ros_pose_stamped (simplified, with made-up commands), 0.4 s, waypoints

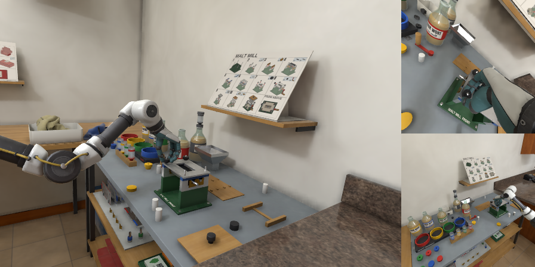R 585 -540 149, 0 0 -100, 91 -42 0, 17, tips 14 31 124, 18 63 126, 3 63 126, -13 56 122, -27 58 109. Base. Camera -219 -1048 471, 89 41 -22, 43 -90 8
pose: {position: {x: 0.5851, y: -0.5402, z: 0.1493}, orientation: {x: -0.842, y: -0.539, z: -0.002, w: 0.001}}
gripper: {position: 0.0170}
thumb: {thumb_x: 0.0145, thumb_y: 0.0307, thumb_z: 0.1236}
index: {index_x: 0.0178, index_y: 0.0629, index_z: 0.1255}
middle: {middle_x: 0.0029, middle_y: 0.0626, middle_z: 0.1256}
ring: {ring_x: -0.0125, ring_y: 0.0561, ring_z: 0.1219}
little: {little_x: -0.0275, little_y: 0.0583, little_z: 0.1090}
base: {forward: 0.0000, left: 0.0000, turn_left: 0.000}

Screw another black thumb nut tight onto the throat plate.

pose: {position: {x: 0.5846, y: -0.5430, z: 0.1499}, orientation: {x: -0.917, y: -0.399, z: 0.000, w: -0.001}}
gripper: {position: 0.0000}
thumb: {thumb_x: 0.0207, thumb_y: 0.0706, thumb_z: 0.1028}
index: {index_x: 0.0193, index_y: 0.0367, index_z: 0.1146}
middle: {middle_x: 0.0048, middle_y: 0.0479, middle_z: 0.1199}
little: {little_x: -0.0275, little_y: 0.0569, little_z: 0.1090}
base: {forward: -0.0001, left: 0.0000, turn_left: -0.001}
